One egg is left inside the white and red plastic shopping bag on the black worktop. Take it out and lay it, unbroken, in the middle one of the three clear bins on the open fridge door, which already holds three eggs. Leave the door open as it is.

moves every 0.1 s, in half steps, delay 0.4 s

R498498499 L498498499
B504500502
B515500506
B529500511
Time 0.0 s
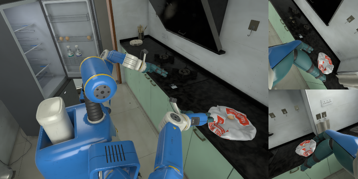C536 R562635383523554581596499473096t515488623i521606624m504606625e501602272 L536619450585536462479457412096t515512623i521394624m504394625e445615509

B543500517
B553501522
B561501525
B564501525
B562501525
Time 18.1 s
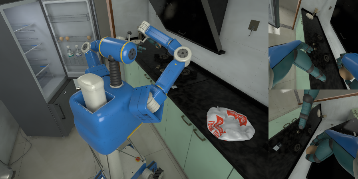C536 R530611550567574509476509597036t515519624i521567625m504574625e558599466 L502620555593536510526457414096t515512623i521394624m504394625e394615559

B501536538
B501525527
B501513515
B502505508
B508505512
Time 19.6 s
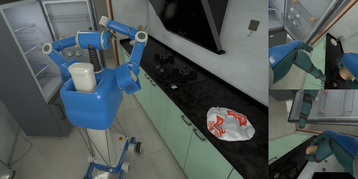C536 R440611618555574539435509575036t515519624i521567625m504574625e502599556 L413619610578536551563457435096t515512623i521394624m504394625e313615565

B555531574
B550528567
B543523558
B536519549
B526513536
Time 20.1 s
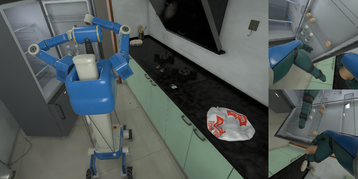C536 R390611651542574552417509554036t515519624i521567625m504574625e467599608 L366620636561536571578457455096t515512623i521394624m504394625e283615564

B517509523
B508503510
hold
hold
hold
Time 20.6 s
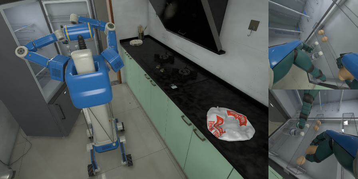C536 R349611664532574560408510537036t515519624i521567625m504574625e435599638 L329620645546536581585456471096t515512623i521394624m504394625e263615559

hold
hold
hold
hold
hold
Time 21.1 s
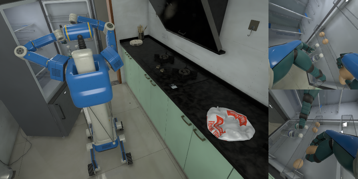C536 R348611665530574561407509535036t515519624i521567625m504574625e432599640 L328619645544536582586457473096t515512623i521394624m504394625e262615559

hold
hold
R490498520499498502500
R477500544497496501500
R468506562496496500500
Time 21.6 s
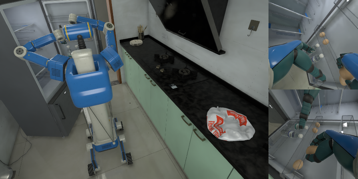C536 R347611665530574561407509535036t515519624i521567625m504574625e432599640 L327619645544536582586457473096t515512623i521394624m504394625e262615558

R468510567497494501500
R477516558497496501500
R489520544499498502500
R499528531499498502500
R505530525499498502500
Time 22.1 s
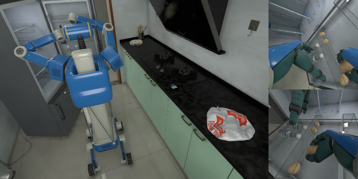C536 R343612672529575560406510533036t515519624i521567625m504574625e428601641 L327619645544536582586457473096t515512623i521394624m504394625e262615558

R507530522497500501500
R505526516496500503500
R502524513495500502500
R504518509496500500500
R503516508496500500500
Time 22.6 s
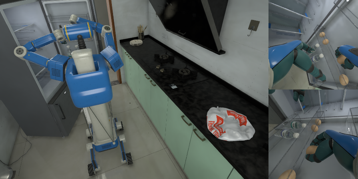C536 R339619684527576559405510531036t515519624i521567625m504574625e426607644 L327619645544536582586457473096t515512623i521394624m504394625e262615558

R503518508496500500500
R504518509495500502500
R505516507495500502500e503506504
R504508505
hold
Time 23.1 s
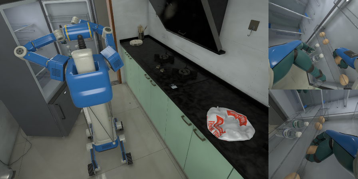C536 R339625688527579555405511531036t515519624i521567625m504574625e426611646 L327619645544536582586457473096t515512623i521394624m504394625e262615558

hold
R502498496
Rt500508499i500496499m500496499
R503500499t500503500i500499500m500499500
Rt500499500i500501500m500501500
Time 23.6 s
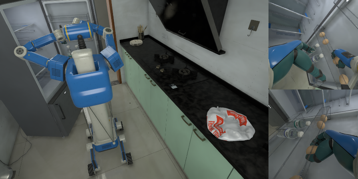C536 R339629690526581553405511530036t515519624i521567625m504574625e427612646 L327619645544536582586457473096t515512623i521394624m504394625e262615558

Rt500497500i500503500m500503500
R504496497t500495500i500505500m500505500
Rt500491500i500514500m500508500
Rt500495500i500512500m500506500
Ri500508500
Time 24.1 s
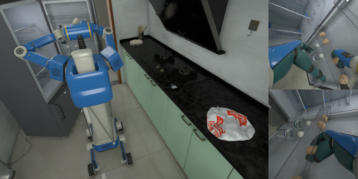C536 R339629690526581553405511530039t515518624i521568625m504575626e427612647 L327619645544536582586457473096t515512623i521394624m504394625e262615558

hold
hold
R504494497
R502484492503500499500
R503472486507500499500
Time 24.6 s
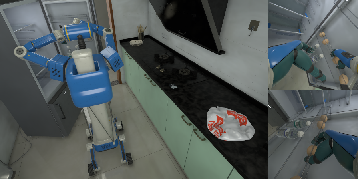C536 R339629690526581553405511530056t515511624i521582625m504583625e427612647 L327619645544536582586457473096t515512623i521394624m504394625e262615558

R501466480507500499500
R501464480507500499500
R500462478507500499500
R501460476507500499500
R505454469504500500500
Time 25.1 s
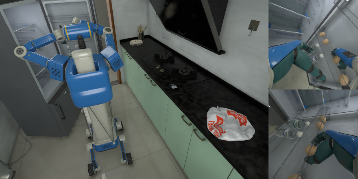C536 R339626688527579555405511530056t515511624i521582625m504583625e427611646 L327619645544536582586457473096t515512623i521394624m504394625e262615558

R509452462
R523458451502500501500
R539470442
R558478431e552480495
R570482422
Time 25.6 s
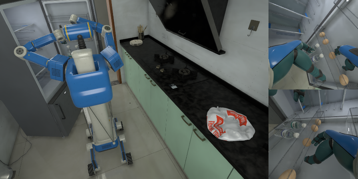C536 R339616682527576559405510531056t515511624i521582625m504583625e426606643 L327619645544536582586457473096t515512623i521394624m504394625e262615558

R577484418
R577484418
R571486424
R563488431
R549490444
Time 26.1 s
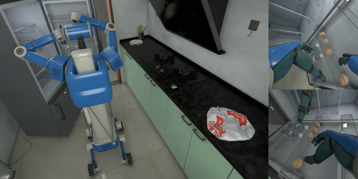C536 R351610666526576560405509531056t515511624i521582625m504583625e435601642 L327619645544536582586457473096t515512623i521394624m504394625e262615558

R536492460
R520494479
hold
R504498497
hold
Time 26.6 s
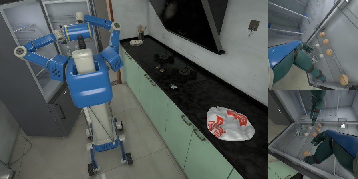C536 R366607649526576560405509531056t515511624i521582625m504583625e448598640 L327619645544536582586457473096t515512623i521394624m504394625e262615558

hold
hold
hold
hold
hold
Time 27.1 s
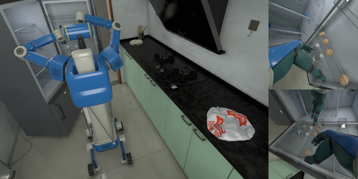C536 R368607647527576559405509531056t515511624i521582625m504583625e449598639 L327619645544536582586457473096t515512623i521394624m504394625e262615558

hold
hold
hold
hold
hold
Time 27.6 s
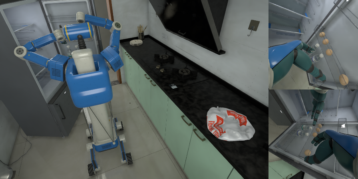C536 R368607647527576559405509531056t515511624i521582625m504583625e449598639 L327619645544536582586457473096t515512623i521394624m504394625e262615558

done
